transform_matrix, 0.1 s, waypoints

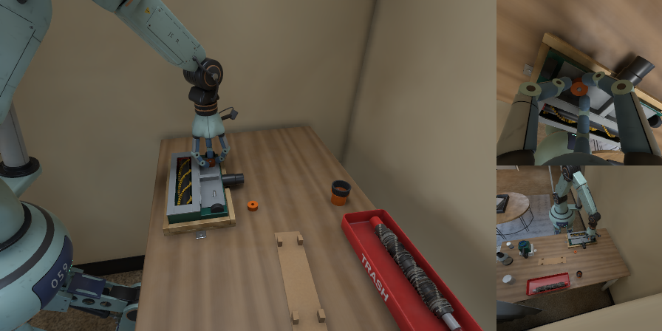R 372 277 58, -1 -1 -100, 15 -99 0, 27, tips 0 -22 145, 20 2 145, -14 18 145. Base. Camera 455 -423 517, 3 82 -57, 100 -4 -1
matrix: 0.989 0.149 -0.007 0.372 0.149 -0.989 -0.005 0.277 -0.007 0.004 -1.000 0.058; gripper: 0.027; thumb: 0.000 -0.022 0.145; index: 0.020 0.002 0.145; middle: -0.014 0.018 0.145
base: 0.000 0.000 0.000

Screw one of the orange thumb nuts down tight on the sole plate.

matrix: 0.959 0.283 -0.006 0.379 0.283 -0.959 -0.006 0.267 -0.007 0.004 -1.000 0.073; gripper: 0.038; thumb: 0.000 -0.027 0.146; index: 0.024 0.012 0.146; middle: -0.022 0.015 0.146
